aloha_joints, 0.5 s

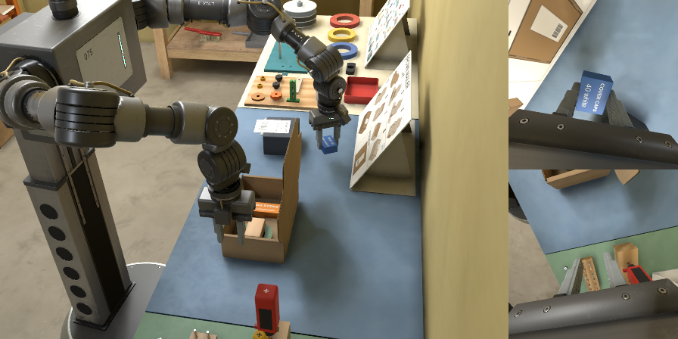R joints 112 31 -127 95 -63 17 -125, 560 -290 239, 0 1 -100, 99 12 0, 36. L joints 87 24 -123 55 -59 16 -110, 634 341 75, 0 0 -100, -83 -56 0, 43. Torso joints 816. Base. Camera 939 -1105 1103, -29 74 -61, 95 32 -6
[1.513, 0.421, -2.148, 0.964, -1.035, 0.283, -1.917, 0.39, 1.960, 0.547, -2.213, 1.663, -1.105, 0.290, -2.184, 0.32, 0.816, 0.000, 0.000, 0.000]

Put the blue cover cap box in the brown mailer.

[1.543, 0.578, -2.017, 1.390, -1.116, 0.059, -1.807, 0.32, 1.963, 0.550, -2.211, 1.672, -1.106, 0.286, -2.179, 0.32, 0.816, 0.000, 0.000, 0.000]
